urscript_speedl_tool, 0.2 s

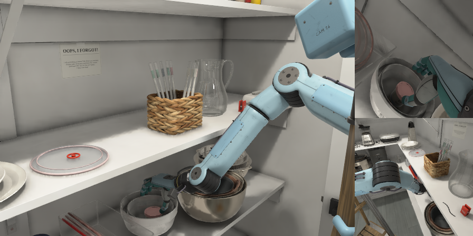R -81 558 983, -36 89 27, -71 -45 54, 74, tips 15 2 124, 21 90 125, 4 91 125, -13 89 122, -28 92 108. Camera 1614, 0 26 97, 100 0 0

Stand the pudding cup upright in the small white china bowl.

speedl(in_tool([0.054, -0.041, -0.199, -0.13, 0.05, -0.12]), a=5)
rq_move(55)
set_thumb([0.002, 0.016, 0.007])
set_index([0.000, 0.000, 0.000])
set_middle([0.000, -0.011, 0.004])
set_ring([0.000, 0.000, 0.000])
set_little([0.000, 0.000, 0.000])
